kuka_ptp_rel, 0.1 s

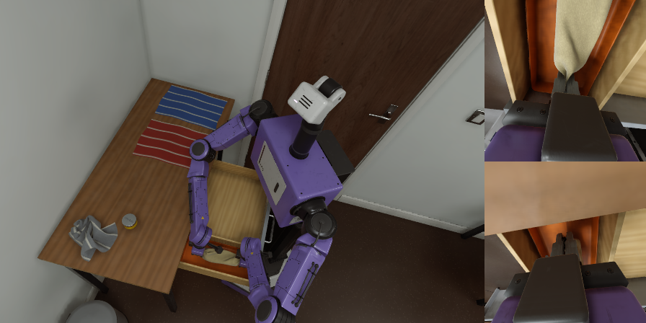R joints 60 3 78 74 39 84 -94, 402 71 54, 0 0 -100, -51 -86 0, 7. L joints 79 44 39 129 -124 -65 93, 226 175 53, 0 0 -100, -51 -86 0, 7. Torso joints 842. Base. Camera 521 452 1365, -29 -50 -82, -94 32 14

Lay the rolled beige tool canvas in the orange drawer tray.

R: PTP_REL {A1 -0.31, A2 -0.16, A3 -0.09, A4 -0.53, A5 -0.02, A6 -0.38, A7 -0.07}
R: GRIP(6.8)
L: PTP_REL {A1 -0.33, A2 -0.24, A3 0.01, A4 -0.45, A5 -0.24, A6 0.25, A7 0.02}
L: GRIP(6.2)
